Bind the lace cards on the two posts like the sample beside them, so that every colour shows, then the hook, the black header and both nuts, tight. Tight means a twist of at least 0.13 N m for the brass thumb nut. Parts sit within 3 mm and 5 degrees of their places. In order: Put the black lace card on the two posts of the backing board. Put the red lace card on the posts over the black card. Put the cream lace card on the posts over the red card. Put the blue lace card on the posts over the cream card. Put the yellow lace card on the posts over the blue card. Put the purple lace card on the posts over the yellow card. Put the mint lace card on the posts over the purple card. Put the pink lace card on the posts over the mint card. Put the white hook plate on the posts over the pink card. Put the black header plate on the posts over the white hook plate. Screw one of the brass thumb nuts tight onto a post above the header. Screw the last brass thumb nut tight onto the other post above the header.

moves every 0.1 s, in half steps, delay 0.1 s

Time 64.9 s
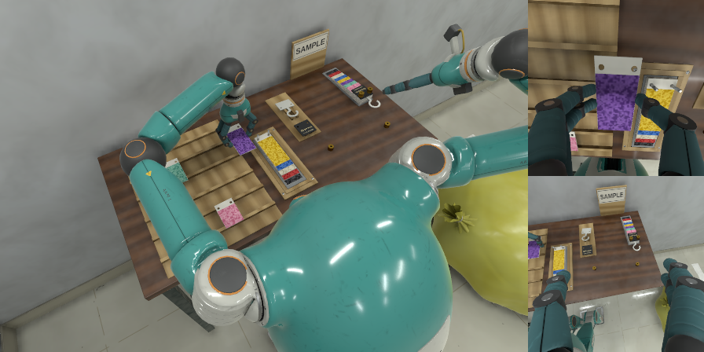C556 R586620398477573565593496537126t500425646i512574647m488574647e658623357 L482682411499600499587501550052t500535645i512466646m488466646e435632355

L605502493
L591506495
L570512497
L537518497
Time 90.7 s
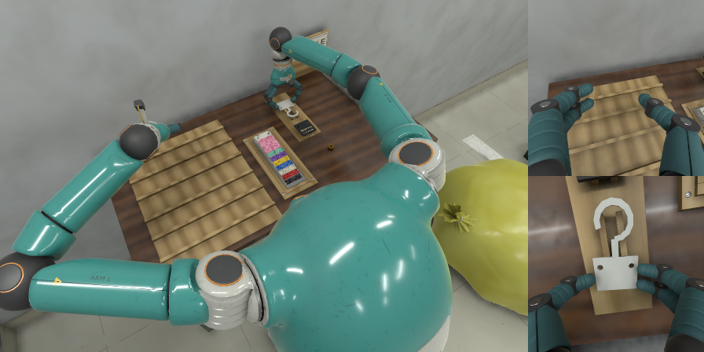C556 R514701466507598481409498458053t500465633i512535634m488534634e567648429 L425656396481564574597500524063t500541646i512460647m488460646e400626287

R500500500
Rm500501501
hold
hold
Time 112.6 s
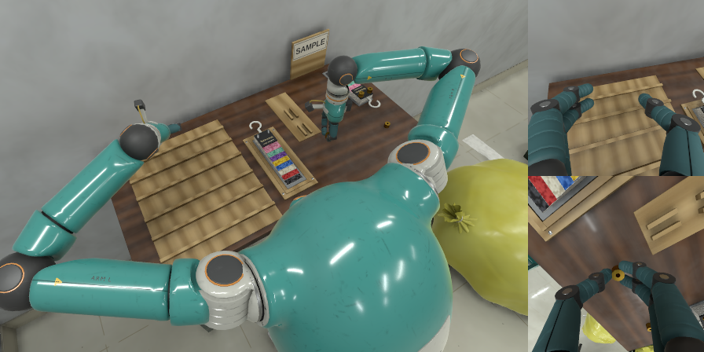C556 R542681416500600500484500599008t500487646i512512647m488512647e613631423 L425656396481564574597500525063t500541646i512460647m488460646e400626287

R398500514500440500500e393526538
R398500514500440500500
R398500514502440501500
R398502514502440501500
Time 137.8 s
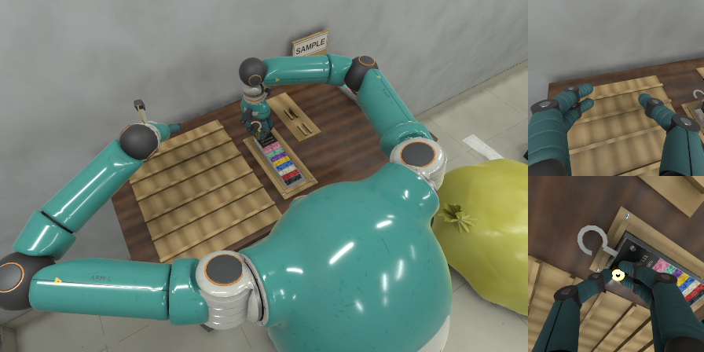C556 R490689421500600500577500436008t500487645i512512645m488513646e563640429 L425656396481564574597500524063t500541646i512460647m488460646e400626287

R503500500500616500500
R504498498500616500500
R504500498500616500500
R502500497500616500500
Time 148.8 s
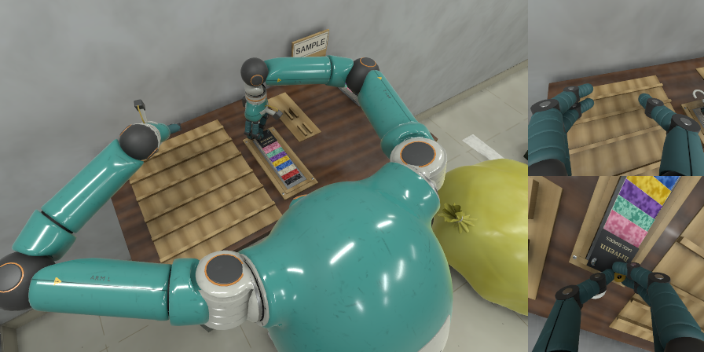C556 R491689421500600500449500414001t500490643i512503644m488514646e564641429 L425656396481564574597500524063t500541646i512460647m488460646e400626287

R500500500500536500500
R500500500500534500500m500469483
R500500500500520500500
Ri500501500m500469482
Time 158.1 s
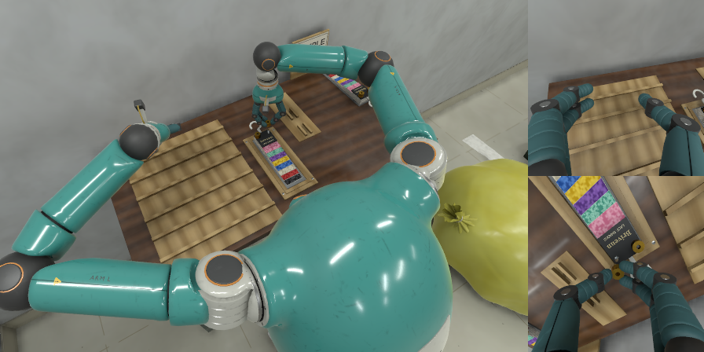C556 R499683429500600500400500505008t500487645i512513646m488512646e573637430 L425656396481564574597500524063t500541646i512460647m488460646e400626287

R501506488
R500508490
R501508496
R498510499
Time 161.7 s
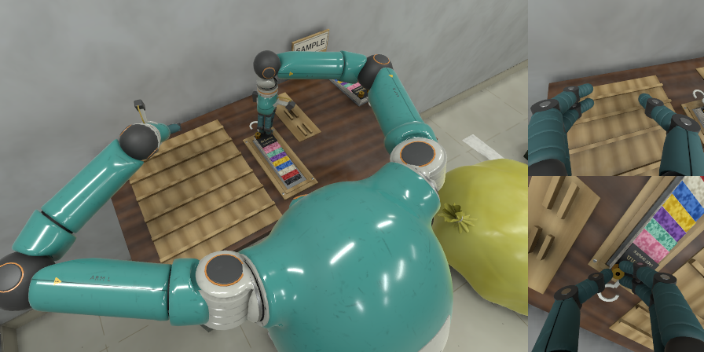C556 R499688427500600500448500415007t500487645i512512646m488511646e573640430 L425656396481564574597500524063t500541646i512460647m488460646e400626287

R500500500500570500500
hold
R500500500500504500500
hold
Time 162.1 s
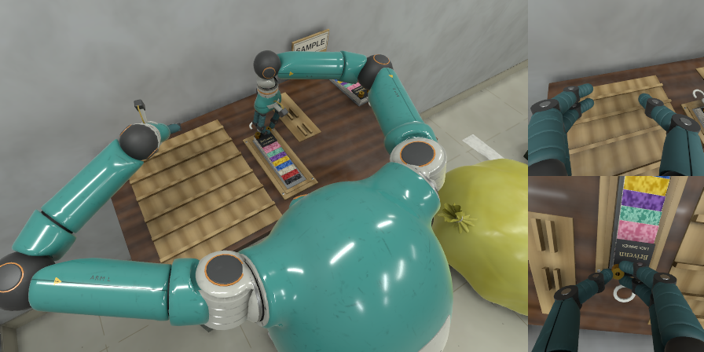C556 R499688427500600500424500435007t500487645i512512646m488511646e573640430 L425656396481564574597500524063t500541646i512460647m488460646e400626287

hold
R500500500500494500500t500506498i500494498m500498500
R499500502500480500500t500502499i500498499m500499500
R497496500500444500500t500499500i500501500m500501500
R497494500500406500500t500498500i500502500m500502500
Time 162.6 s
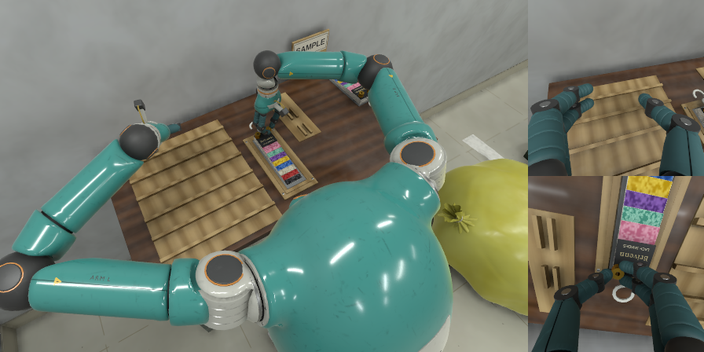C556 R499688427500600500432500426009t500487645i512513646m488511646e573640430 L425656396481564574597500524063t500541646i512460647m488460646e400626287

R497494500500388500500t500497500i500502500m500503500
R497494500500384500500
R497496500500384500500t500499500
R497500500498384499500m500502500
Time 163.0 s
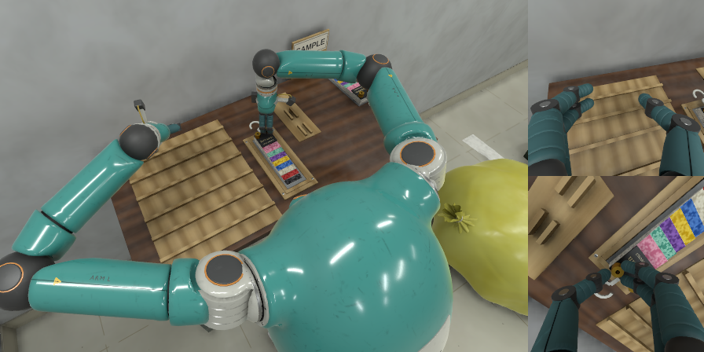C556 R498686427500600500508500400014t500483645i512515647m488514646e572640430 L425656396481564574597500524063t500541646i512460647m488460646e400626287

R498500499498384499500t500499500i500501500m500502500
R498500499499382502500m500502500
R500500497499382502500
R500502497500384500500
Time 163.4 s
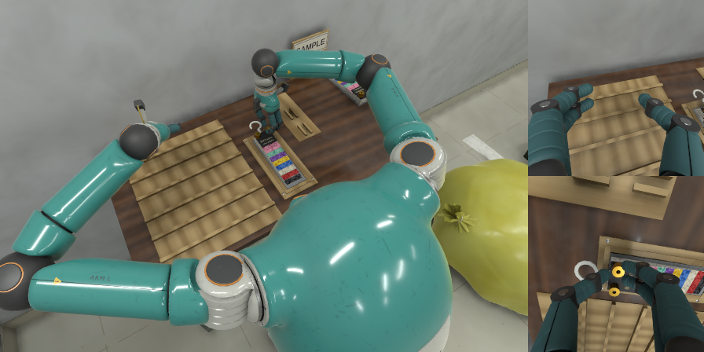C556 R498686427500600500582500443016t500483645i512516647m488516646e572640430 L425656396481564574597500524063t500541646i512460647m488460646e400626287

R500500497500384500500
R500500497500384500500
R501500498498384499500
R501500498498384499500e502494501
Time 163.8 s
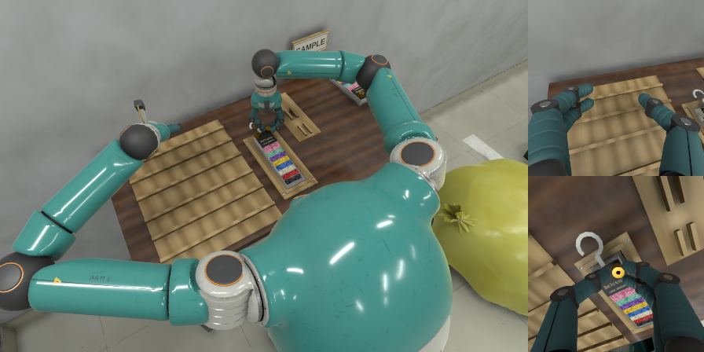C556 R498686426500600500597500526017t500483645i512516647m488516646e571640430 L425656396481564574597500524063t500541646i512460647m488460646e400626287

R501500498499384502500
R501500498499384502500
R503498500500382500500
R503500500500382500500
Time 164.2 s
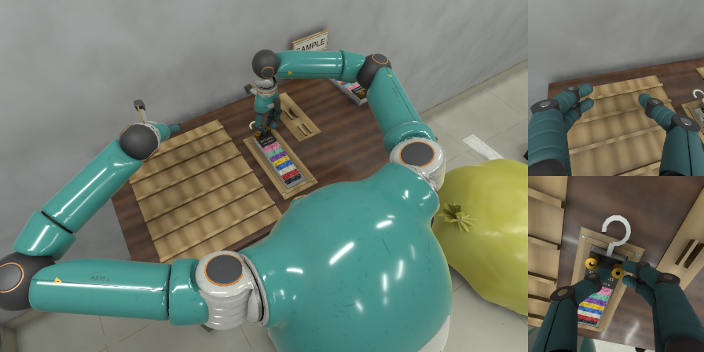C556 R498686426500600500543500590017t500483645i512516647m488516646e572640430 L425656396481564574597500524063t500541646i512460647m488460646e400626287

R503500500500384500500
R502500501500384500500
R502504501498384499500
R502506501498384499500
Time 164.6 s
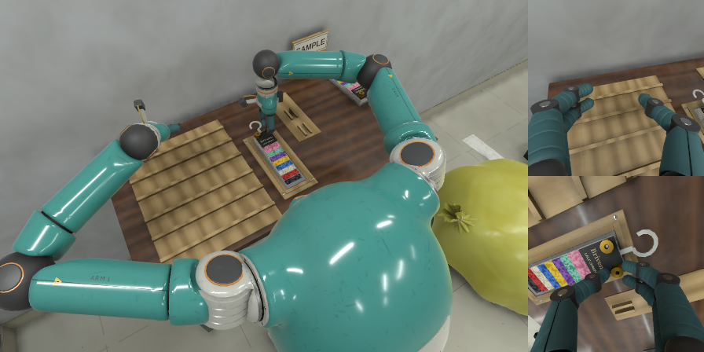C556 R499686426500600500458500591017t500483645i512516647m488516646e572640431 L425656396481564574597500524063t500541646i512460647m488460646e400626287

R502506501499384502500
R502506501499392502500
R502504501500432500500
R500502500500474500500
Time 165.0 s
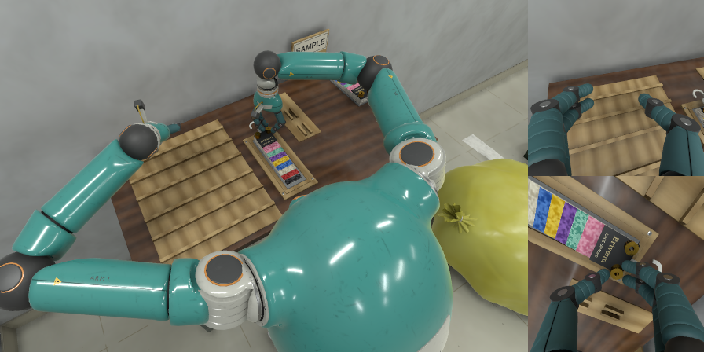C556 R499688426500600500406500533017t500483645i512516647m488516646e573641431 L425656396481564574597500524063t500541646i512460647m488460646e400626287

R500500500
hold
R500500500500502500500t500503500i500496500m500496500
R501500498500506500500t500504500i500495500
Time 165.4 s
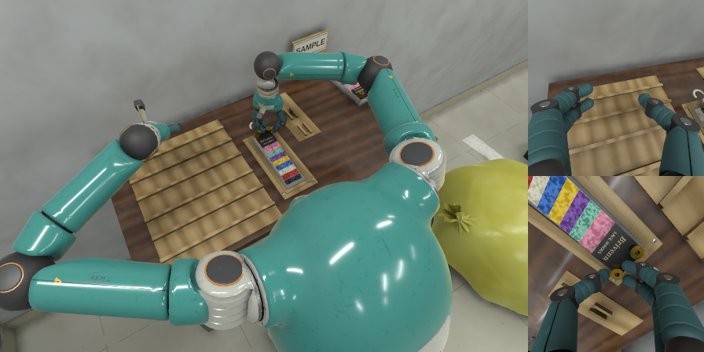C556 R499688426500600500404500528017t500483645i512516647m488516646e573641431 L425656396481564574597500524063t500541646i512460647m488460646e400626287

R501500498500512500500i500495500m500495500
R501500498500520500500t500499500i500499500m500499500
R501500498500532500500t500503499i500498499m500498499
R500500497500564500500t500507498i500495498m500495498
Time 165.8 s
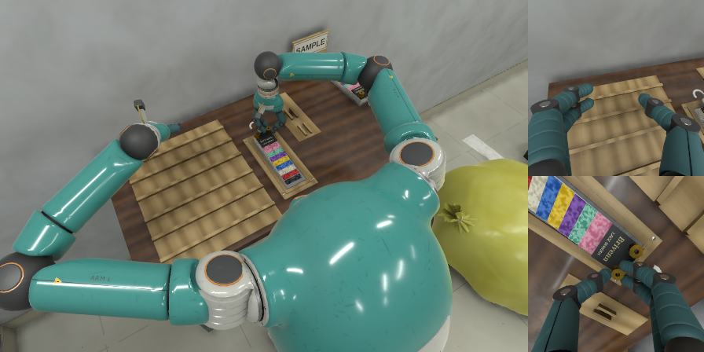C556 R499688426500600500408500539011t500485645i512513647m488514647e573641431 L425656396481564574597500524063t500541646i512460647m488460646e400626287

R500500497501596498500t500509496i500494497m500493497e498492499
R498500499501610498500t500507497
R498500499500614500500t500508497i500494498m500491497
R497500500500614500500
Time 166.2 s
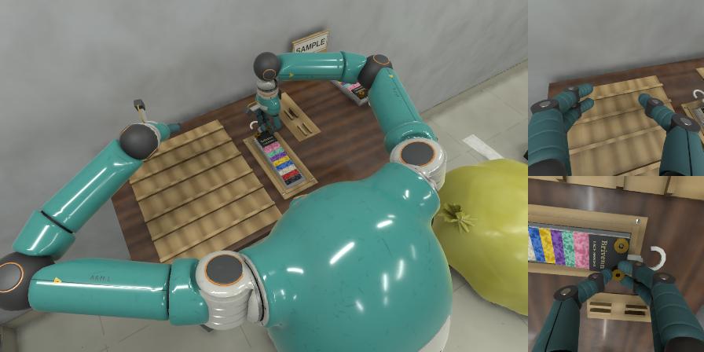C556 R499688426500600500455500589008t500487645i512511646m488513646e573640430 L425656396481564574597500525063t500541646i512460647m488460646e400626287

R497498500500614500500
R497500500502614501500m500492497
R497500500502614501500
R497498500500614500500
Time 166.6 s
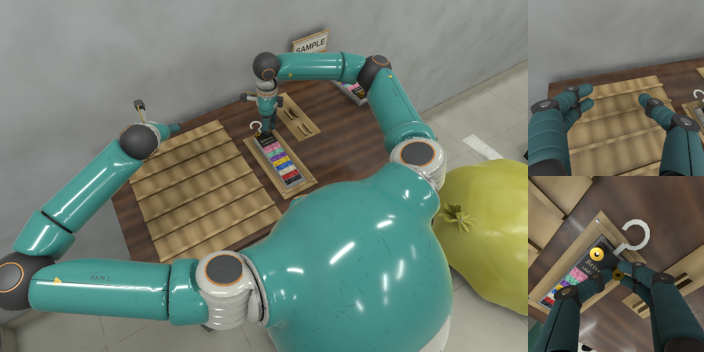C556 R498688426500600500538500592007t500487645i512510646m488513646e572641430 L425656396481564574597500524063t500541646i512460647m488460646e400626287

R497500500500614500500
R499500502501614498500
R499500502501614498500
R499500502500614500500
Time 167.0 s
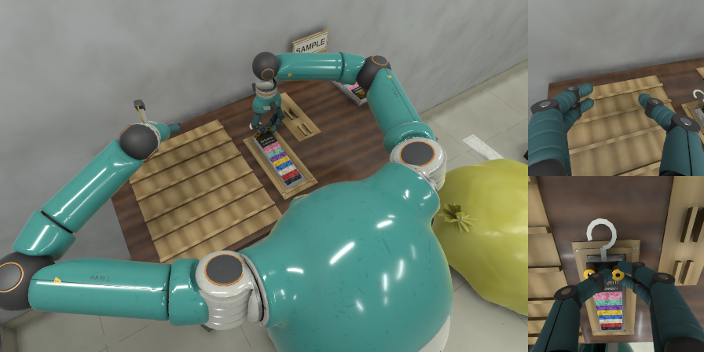C556 R498688426500600500595500532007t500487645i512511646m488513646e572641430 L425656396481564574597500524063t500541646i512460647m488460646e400626287

R500500500502614501500
R502500501502614501500
R502500501500614500500
R502500501500614500500
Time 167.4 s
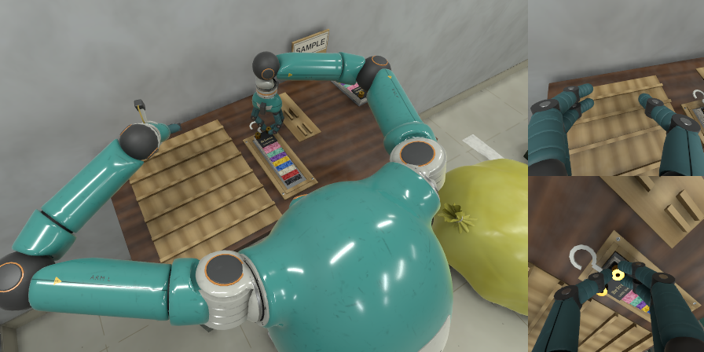C556 R498688426500600500586500450007t500487645i512511646m488513646e572641430 L425656396481564574597500524063t500541646i512460647m488460646e400626287

R502500501501616498500
R502498501501614498500
R500498500500614500500e502492501
R500500500502614501500
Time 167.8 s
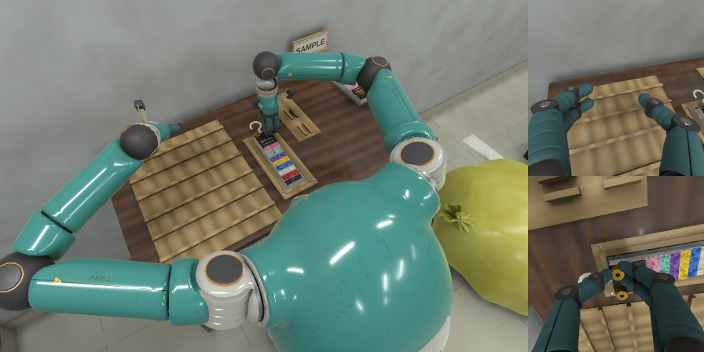C556 R499688427500600500519500402007t500487645i512511646m488513646e572641430 L425656396481564574597500524063t500541646i512460647m488460646e400626287

R502500501502614501500
R501500498500614500500
R501500498500608500500
R501500498500568500500
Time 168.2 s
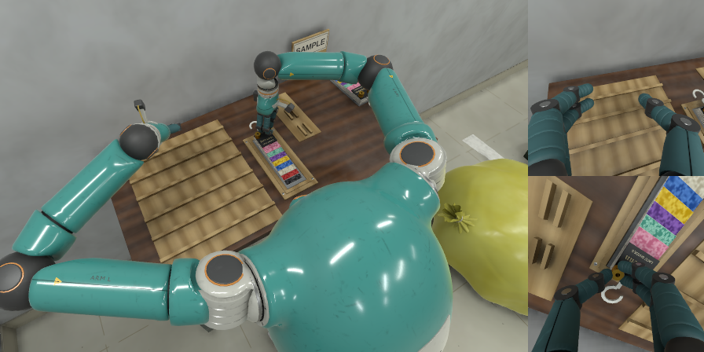C556 R499688427500600500439500421007t500487645i512510646m488513646e573641431 L425656396481564574597500524063t500541646i512460647m488460646e400626287

R500500500500524500500
hold
hold
R500500500500494500500t500504498i500498499m500496498
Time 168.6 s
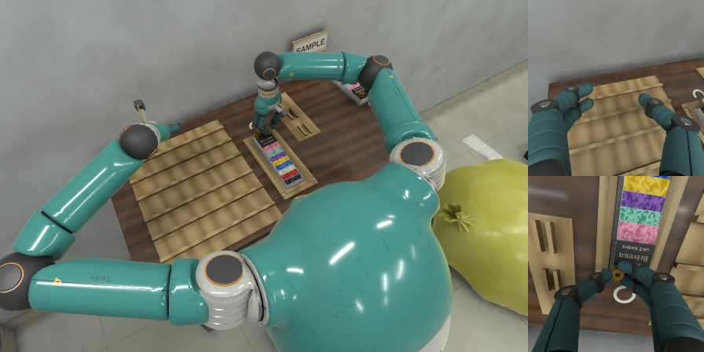C556 R499688426500600500424500435007t500487645i512510646m488513646e573641431 L425656396481564574597500524063t500541646i512460647m488460646e400626287

R500498500500482500500t500501500i500499500m500499500
R499496502500444500500t500499500i500502500m500502500
R499492502500404500500t500497500i500503500m500503500
R497492500498388499500m500503500
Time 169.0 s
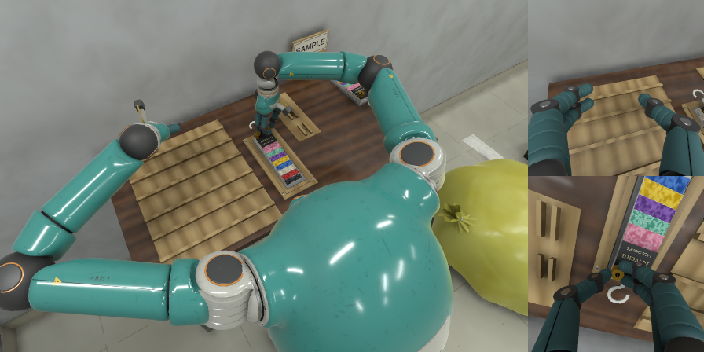C556 R499687427500600500456500410012t500485645i512513646m488514646e573640431 L425656396481564574597500524063t500541646i512460647m488460646e400626287

R497496500498384499500
R497500500500384500500t500499500i500503500
R498500499500384500500t500499500
R498500499500384500500
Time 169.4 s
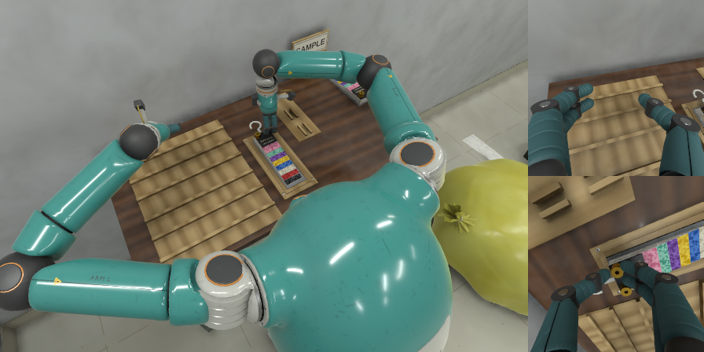C556 R498687427500600500540500408015t500483645i512515646m488516647e572640430 L425656396481564574597500524063t500541646i512460647m488460646e400626287

R498500499499382502500t500499500
R498500499497382500500i500501500
R500500497500384500500
R500500497500384500500
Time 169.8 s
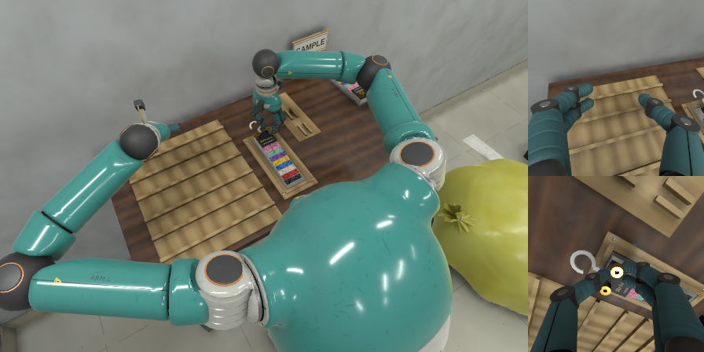C556 R498687426500600500596500472017t500482645i512517646m488516647e572641430 L425656396481564574597500524063t500541646i512460647m488460646e400626287

R500500497500384500500
R500500497500384500500m500501500
R501500498500384500500
R501500498498384499500
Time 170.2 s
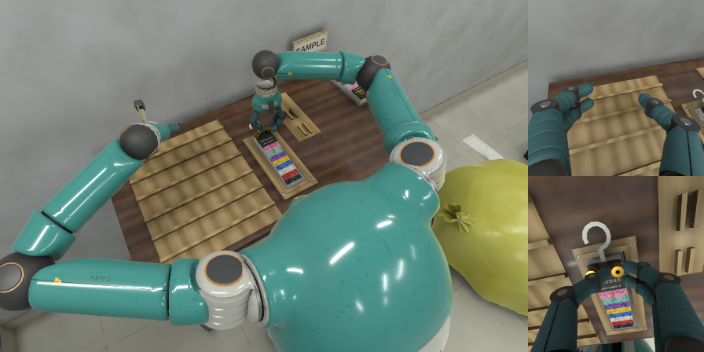C556 R498687426500600500583500555017t500482645i512517646m488517647e572641430 L425656396481564574597500524063t500541646i512460647m488460646e400626287

R502500497498384499500
R502500497499382502500
R503500500499382502500e507494500
R502500501500384500500
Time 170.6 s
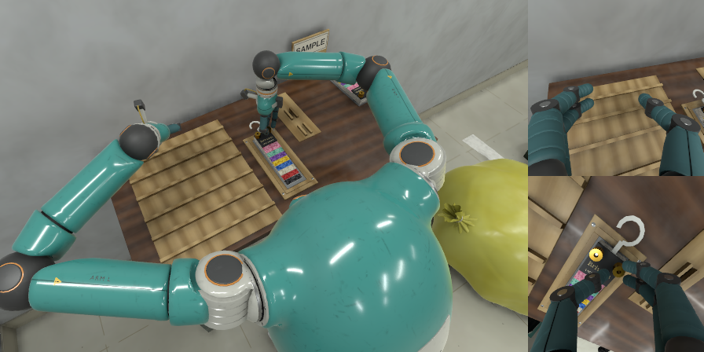C556 R499687425500600500511500599018t500482645i512517646m488517647e572640430 L425656396481564574597500524063t500541646i512460647m488460646e400626287

R502500501500384500500
R503504502498384499500
R503504502498384499500
R502506501500384500500
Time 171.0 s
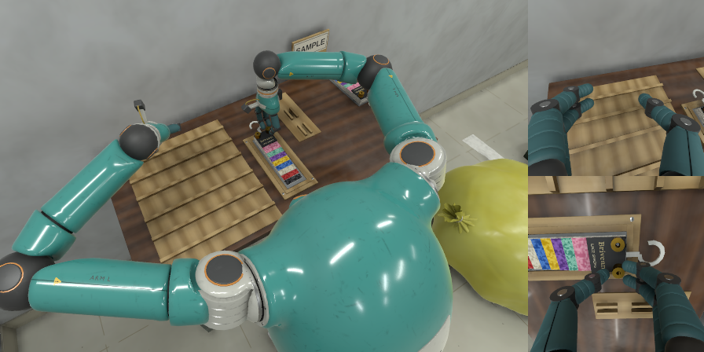C556 R499687426500600500431500572018t500482645i512517646m488517647e573640430 L425656396481564574597500524063t500541646i512460647m488460646e400626287

R502506501499392502500
R500504503500432500500
R499500502500476500500
hold
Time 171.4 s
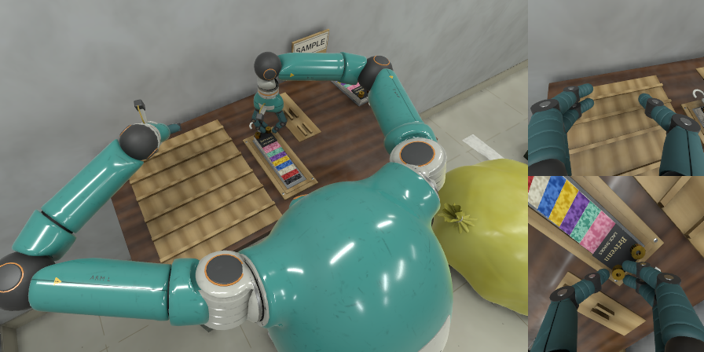C556 R499688426500600500404500528018t500482645i512517646m488517647e573641430 L425656396481564574597500524063t500541646i512460647m488460646e400626287

hold
R501500498500506500500t500503500i500497500m500496500
R501502498500512500500t500504500i500496500m500495500
R501502498500520500500t500504500i500496500m500495500
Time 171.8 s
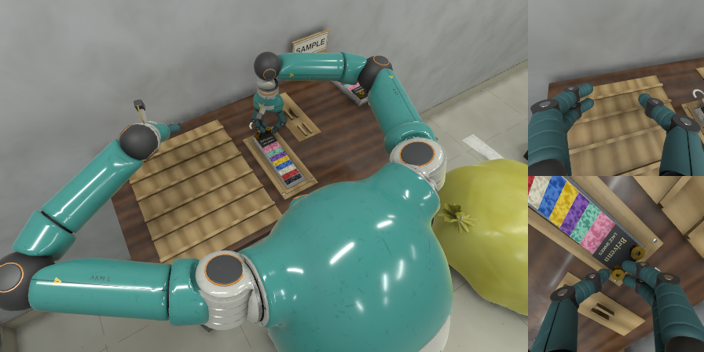C556 R499688426500600500405500532013t500484645i512515646m488515647e573641430 L425656396481564574597500524063t500541646i512460647m488460646e400626287

R500500500500532500500t500504500i500496500m500500499
R500500500500566500500t500502499i500499500m500498499
R500500497500600500500t500504498i500498499m500495498
R497500498500616500500t500503498i500499499m500496499
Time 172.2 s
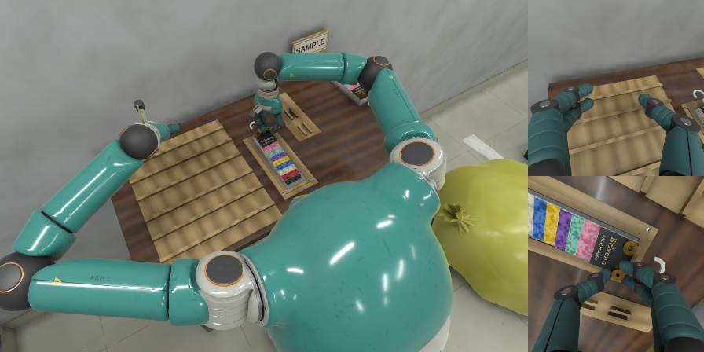C556 R499688425500600500431500572010t500487645i512512646m488514646e573641430 L425656396481564574597500524063t500541646i512460647m488460646e400626287

R498500499501618498500i500499499m500495499
R498500499501620498500t500504498i500498499m500495498
R497500500502620501500t500505498m500494498
R497500500502620501500i500497499m500493498
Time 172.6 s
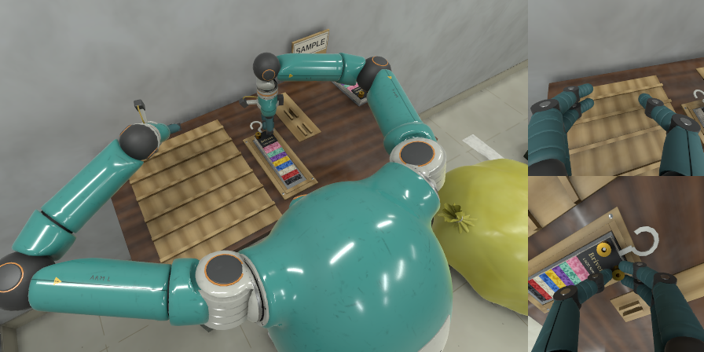C556 R499688425500600500513500599009t500487644i512512646m488514646e572642430 L425656396481564574597500524063t500541646i512460647m488460646e400626287

R497500500500620500500t500506498i500496499
R497500500500620500500i500496498m500493497e497494500
R497500500500620500500t500507497i500495498m500492497
R499500502500620500500
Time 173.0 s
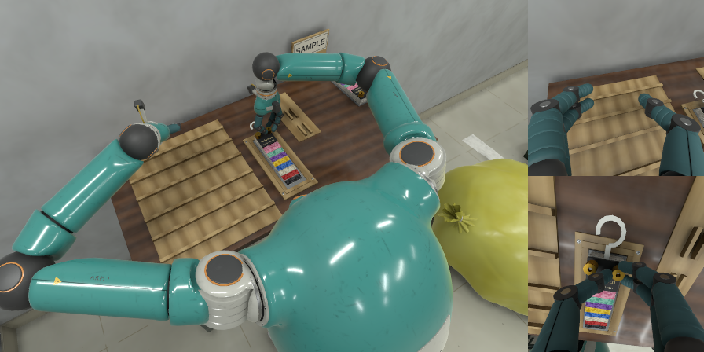C556 R498688426500600500586500552008t500487644i512511645m488513646e572641430 L425656396481564574597500524063t500541646i512460647m488460646e400626287

R500500500500620500500t500506498i500497499m500493498
R502500501501620498500t500507498
R502500501501620498500i500496499m500492498
R502500501501620498500t500508497
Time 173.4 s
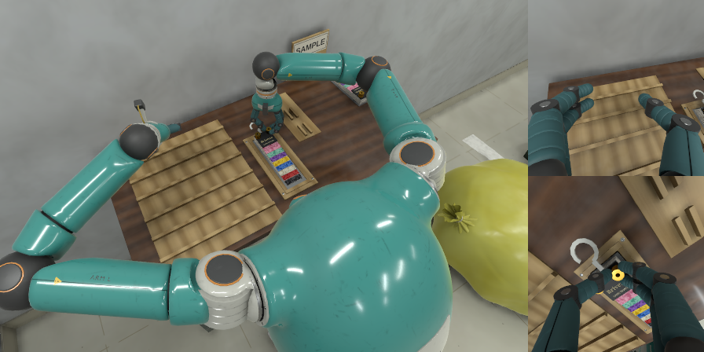C556 R498688426500600500594500465007t500487645i512511645m488513646e572641430 L425656396481564574597500524063t500541646i512460647m488460646e400626287

R502500501502620501500
R502500501502618501500
R502500501500618500500
R502500501500620500500
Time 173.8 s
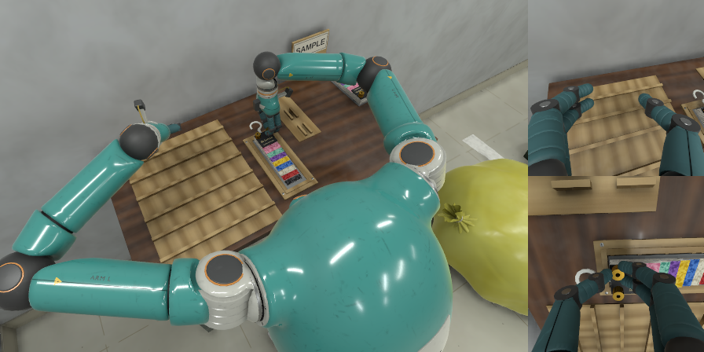C556 R499688427500600500532500405007t500487645i512511646m488513647e572642430 L425656396481564574597500524063t500541646i512460647m488460646e400626287

R501500498500612500500t500507497i500497499m500493497
R500500500500570500500t500505498i500498499m500494498
R500500500500526500500t500507497i500497499m500493497
Rt500506498m500494498
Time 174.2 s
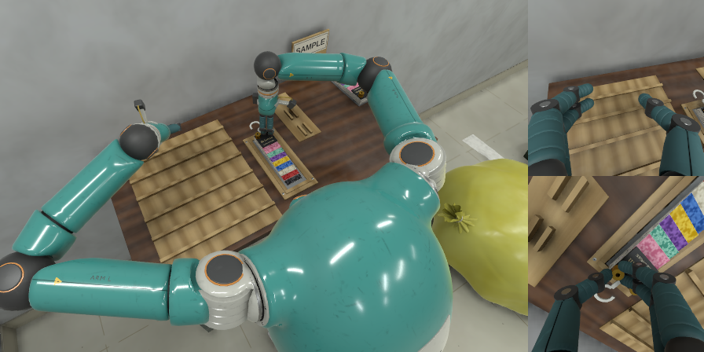C556 R499688427500600500479500402008t500487645i512511646m488513647e573642430 L425656396481564574597500524063t500541646i512460647m488460646e400626287

Rt500505498i500498499m500495498
Rt500504499m500496499
R498500499500494500500t500501500i500499500m500499500
R497500500500482500500t500499500i500501500m500501500
R497496500500446500500t500498500i500502500m500502500
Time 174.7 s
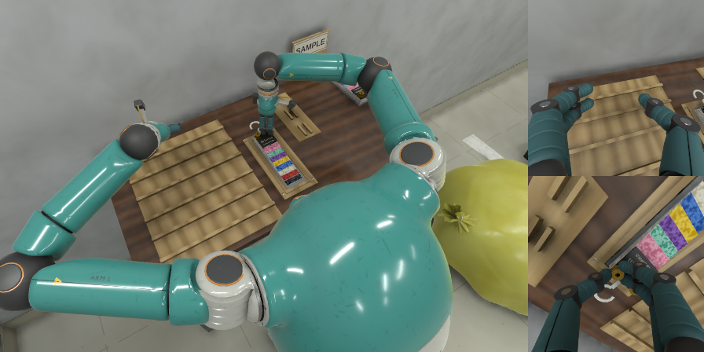C556 R499688427500600500484500401009t500486645i512512646m488513647e573642430 L425656396481564574597500524063t500541646i512460647m488460646e400626287

R497494500500410500500t500497500i500503500m500503500
R497492500500392500500
R498494499500390500500t500499500
R498498499500388500500
